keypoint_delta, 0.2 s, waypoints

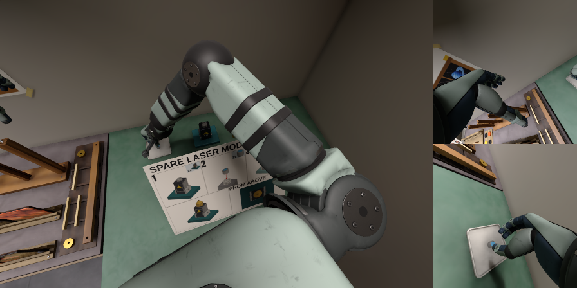R -254 624 360, 0 100 -2, -78 1 62, 23, tips 12 22 104, 20 58 105, 5 57 105, -8 34 55. L -411 259 244, 0 100 0, 48 0 -88, 81, tips 13 10 103, 18 -89 104, 3 -89 105, -11 -90 102. Base. Head -29 60. Camera 684, 0 87 49, 100 0 0

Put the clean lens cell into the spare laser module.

R501502501496500503503500498t500500500i500500500m500499500r500500499 L500500500 B500500500
